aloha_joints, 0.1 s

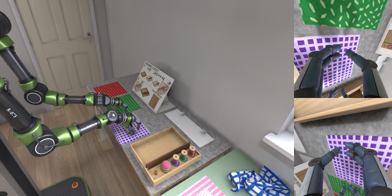R joints -18 4 77 -44 -24 -131, 619 -102 55, 42 0 -91, -91 1 -42, 12, tips 0 -15 146, 12 14 147, -12 14 146. L joints -18 5 77 -44 -24 -131, 620 93 54, 42 0 -91, 91 -1 42, 11, tips 0 15 146, 12 -14 146, -12 -14 146. Torso joints 747. Base. Camera 275 -824 837, 42 72 -56, 86 -51 0
[-0.323, 0.079, 1.338, -0.773, -0.414, -2.281, 0.09, 0.000, 0.015, 0.146, 0.012, -0.014, 0.146, -0.012, -0.014, 0.146, -0.306, 0.074, 1.347, -0.761, -0.419, -2.289, 0.09, 0.000, -0.015, 0.146, 0.012, 0.014, 0.147, -0.012, 0.014, 0.146, 0.747, 0.000, 0.000, 0.000]

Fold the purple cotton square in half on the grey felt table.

[-0.273, 0.313, 1.024, -0.698, -0.361, -2.347, 0.09, 0.000, 0.015, 0.145, 0.012, -0.014, 0.146, -0.012, -0.014, 0.146, -0.259, 0.305, 1.039, -0.689, -0.372, -2.354, 0.09, 0.000, -0.015, 0.145, 0.012, 0.013, 0.147, -0.012, 0.014, 0.146, 0.747, 0.000, 0.000, 0.000]
